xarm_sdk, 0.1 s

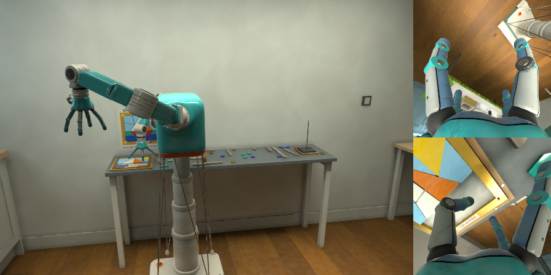R 261 -401 68, -1 -1 -100, -7 100 -1, 43, tips 0 -28 123, 96 0 108, 0 28 123, -96 0 108. L 393 429 483, -1 0 -100, 0 -100 0, 126, tips 0 73 123, 73 0 123, 0 -73 123, -73 0 123. Base. Camera 64 1607 738, -13 -96 -26, -99 14 -2
right.set_servo_cartesian([260.7, -401.2, 68.5, -179.4, -0.5, -176.2])
right.set_gripper_position(290)
right.move_thumb(0.0, -28.1, 123.1)
right.move_index(96.3, 0.0, 108.3)
right.move_middle(0.0, 28.3, 123.3)
right.move_ring(-96.1, 0.0, 108.3)
left.set_servo_cartesian([393.2, 428.5, 483.4, 180.0, 0.3, 0.0])
left.set_gripper_position(850)
left.move_thumb(0.0, 72.7, 123.1)
left.move_index(72.8, 0.0, 123.1)
left.move_middle(0.0, -72.8, 123.1)
left.move_ring(-72.8, 0.0, 123.1)
base.move(0.0, 0.0, 0.0)

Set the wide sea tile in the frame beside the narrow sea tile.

right.set_servo_cartesian([258.2, -401.3, 69.3, -179.4, -0.3, -176.3])
right.move_thumb(0.0, -28.5, 123.1)
right.move_index(96.4, 0.0, 108.2)
right.move_middle(0.0, 28.6, 123.5)
right.move_ring(-95.9, 0.0, 108.9)
left.set_servo_cartesian([389.4, 428.5, 484.7, 180.0, 0.0, 0.0])
base.move(-29.3, 0.0, 0.0)
